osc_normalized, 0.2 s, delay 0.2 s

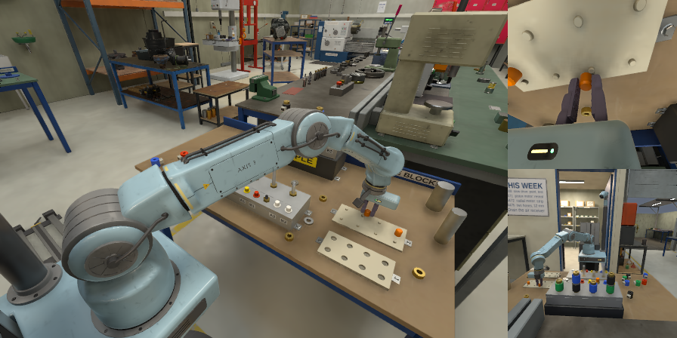R 681 -303 31, 0 1 -100, -1 100 1, 18. Base. Camera -3 -343 572, 67 50 -55, 60 -80 0

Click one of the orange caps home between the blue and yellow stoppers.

[-0.102, 0.230, 0.174, 0.000, 0.000, 0.000, 1.00, 0.000, 0.000, 0.000]
